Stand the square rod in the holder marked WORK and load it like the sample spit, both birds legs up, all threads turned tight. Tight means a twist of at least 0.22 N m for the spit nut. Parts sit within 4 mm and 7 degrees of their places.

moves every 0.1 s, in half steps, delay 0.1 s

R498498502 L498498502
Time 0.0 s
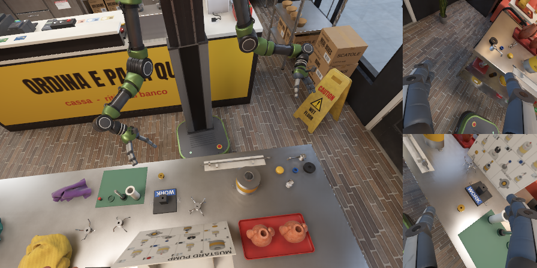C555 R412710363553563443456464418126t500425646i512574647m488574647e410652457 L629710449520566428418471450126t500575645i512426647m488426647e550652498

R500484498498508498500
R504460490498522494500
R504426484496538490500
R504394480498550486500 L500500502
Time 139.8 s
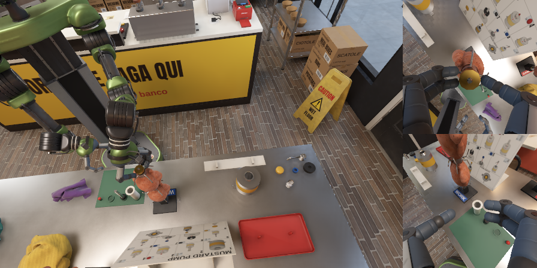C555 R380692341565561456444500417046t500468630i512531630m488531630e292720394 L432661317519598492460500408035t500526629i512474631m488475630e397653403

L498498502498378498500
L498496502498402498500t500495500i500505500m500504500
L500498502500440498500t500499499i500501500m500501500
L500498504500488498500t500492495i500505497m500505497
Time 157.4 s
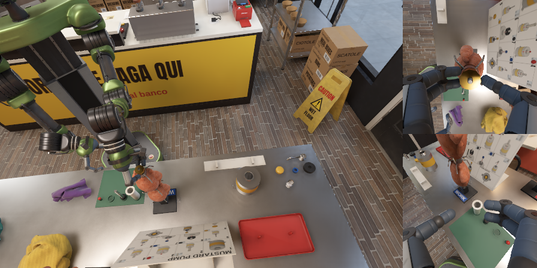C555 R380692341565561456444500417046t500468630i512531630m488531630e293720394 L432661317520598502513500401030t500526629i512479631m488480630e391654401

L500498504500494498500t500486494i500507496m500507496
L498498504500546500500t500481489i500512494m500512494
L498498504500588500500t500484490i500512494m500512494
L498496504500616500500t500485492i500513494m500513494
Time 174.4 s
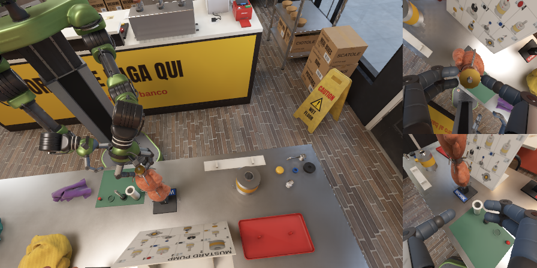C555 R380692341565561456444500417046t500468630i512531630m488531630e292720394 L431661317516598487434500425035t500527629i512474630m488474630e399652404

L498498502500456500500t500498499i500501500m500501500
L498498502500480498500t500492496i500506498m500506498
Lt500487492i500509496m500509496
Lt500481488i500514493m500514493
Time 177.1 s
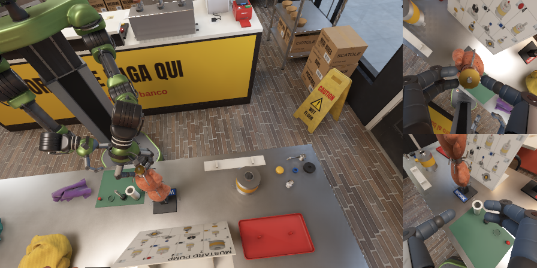C555 R380692341565561456444500417046t500468630i512531630m488531630e293720394 L431661317514598485426500433036t500527629i512473631m488474630e401649404

L498498502500460500500
L498498502500452500500
L500498502500458500500t500495500i500505500m500505500
L498498504500472500500
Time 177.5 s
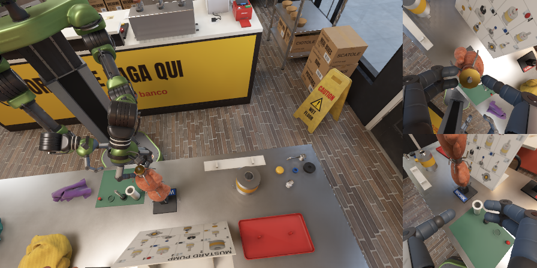C555 R380692341565561456444500417046t500468630i512531630m488531630e293720394 L431661317517598489445500416035t500527629i512475631m488475631e399652404

Lt500495500i500505500m500505500
Lt500495500i500505500m500504500
L500498502t500494497i500505498m500504498
Lt500487491i500510494m500509495
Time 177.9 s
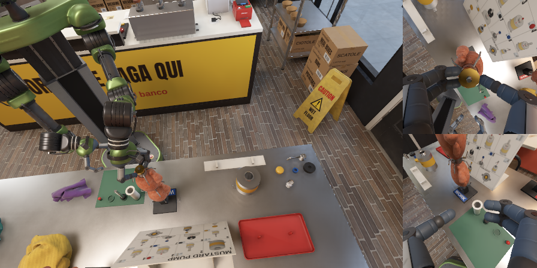C555 R380692341565561456444500417046t500468630i512531630m488531630e292720394 L431661318518598490450500413026t500522630i512478631m488479631e398653404

L500498502498496500500t500482488i500514492m500513493
L500496504498482500500t500484490m500512494
L500496504498472498500t500484491i500515494m500513495
L498494504500466498500
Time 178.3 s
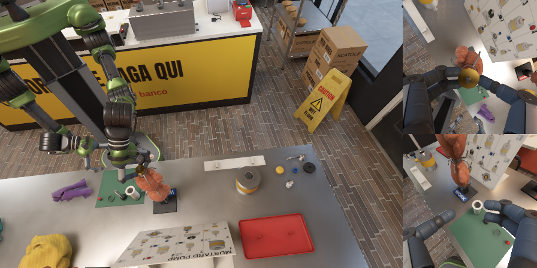C555 R380692341565561456444500417046t500468630i512531630m488531630e292720394 L432661317519598491457500410023t500520627i512479630m488481629e397654404

L498496504500472500500m500512495
L498496502500482500500m500511495
Lt500485492i500514493
Lm500510496
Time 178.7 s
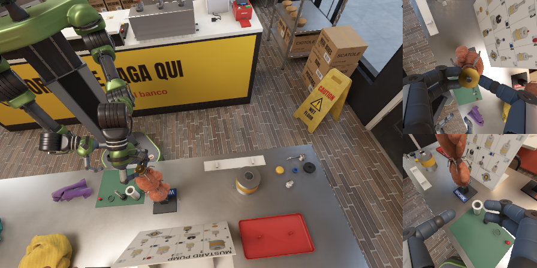C555 R380692341565561456444500417046t500468630i512531630m488531630e292720394 L432661317520598494469501405023t500520627i512479630m488481629e396654403

Lt500486493i500513494
L498496504
Lt500492496i500508497m500506498
Lt500499500i500501500m500501500
Lt500501500i500499500m500499500
Lt500502500i500498500m500497500
Lt500503499i500497499m500496499
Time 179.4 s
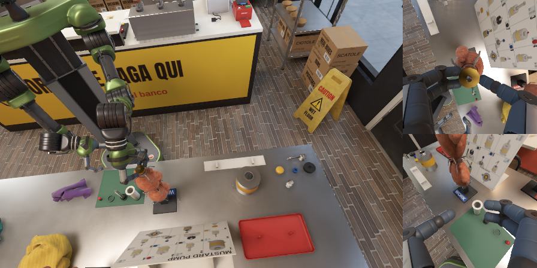C555 R380692341565561456444500417046t500468630i512531630m488531630e292720394 L431661317520598494469501405027t500523629i512477631m488480630e396654403

Lt500506499i500493499m500492499
Lt500508500m500493500
Lt500505501i500496500m500495501
hold
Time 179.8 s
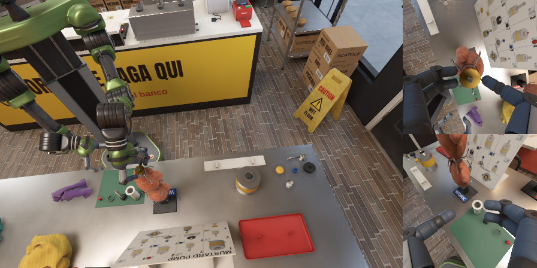C555 R380692341565561456444500417046t500468630i512531630m488531630e292720394 L431661317520598494469500405041t500530628i512471630m488472630e396654403

Lt500500501
L498484504t500508507i500492507m500491507
L498456504t500509509
L486432510498498492500t500507507i500493507m500492507
L462422519494494480500i500497503
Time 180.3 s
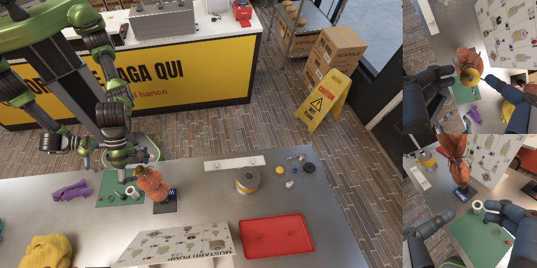C555 R380692341565561456444500417046t500468630i512531630m488531630e292720394 L431657318520598494469501405056t500538636i512464636m488464637e396651402

L435434535493488466500m500499501
L417454553491484454500
L405472564491480446500
L403482572489480444500
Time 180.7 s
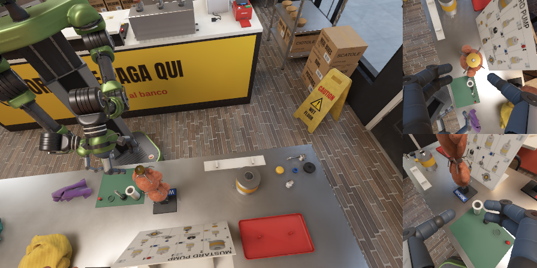C555 R380692341565561456444500417046t500468630i512531630m488531630e292720394 L421647324540591491476501403060t500539638i512462639m488462638e383662401

L409486570491480448500
L425490561493482456500
L445494545495486466500
L470496527
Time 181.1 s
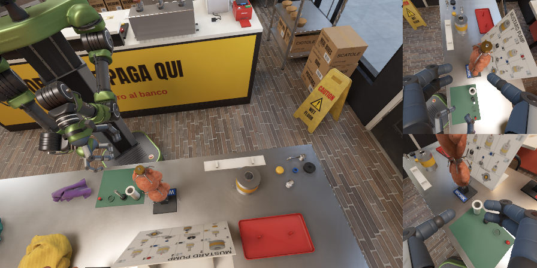C555 R380691341565561456444500417046t500468630i512531630m488531630e293720394 L407644335566575491487500401060t500539638i512462639m488462638e366675404

hold
hold
hold
hold
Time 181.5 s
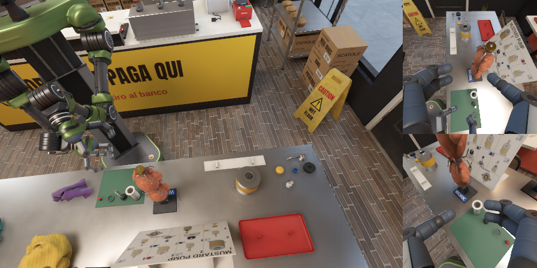C555 R380692341565561456444500417046t500468630i512531630m488531630e293720394 L405644337570571492489500401060t500539638i512462639m488462638e364677404

hold
hold
L502500502
hold
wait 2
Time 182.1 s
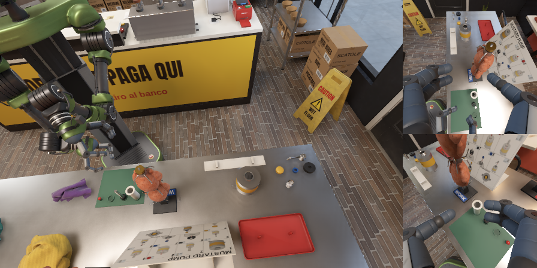C555 R380692341565561456444500417046t500468630i512531630m488531630e293720394 L405644337570571492489500401060t500539638i512462639m488462638e364677404

hold
hold
hold
hold
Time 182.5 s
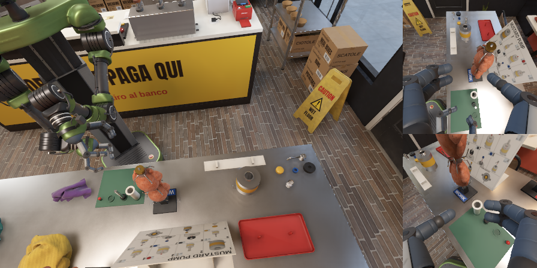C555 R380692341565561456444500417046t500468630i512531630m488531630e293720394 L405644337570571492489500401060t500539638i512462639m488462638e364677404

hold
hold
hold
hold
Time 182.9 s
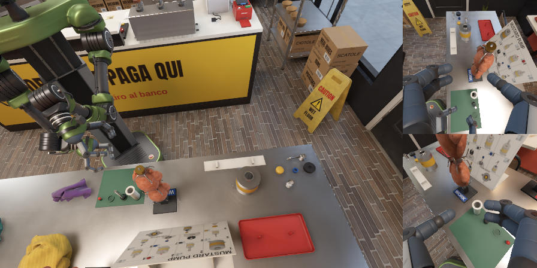C555 R380692341565561456444500417046t500468630i512531630m488531630e293720394 L405644337570571492489500401060t500539638i512462639m488462638e364677404

done
